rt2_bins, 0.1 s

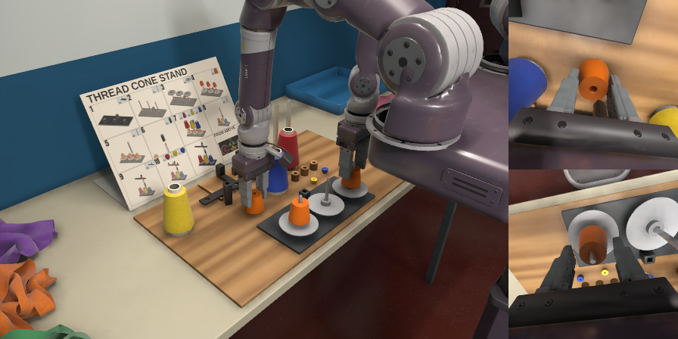R 293 -53 101, -1 0 -100, -1 100 0, 55. L 425 154 51, -1 0 -100, 0 100 0, 41. Base. Camera -178 746 656, 61 -59 -53, -70 -71 0

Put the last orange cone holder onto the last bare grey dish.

0 139 127 138 128 128 128 105 123 123 143 128 128 128 158 128 128 128
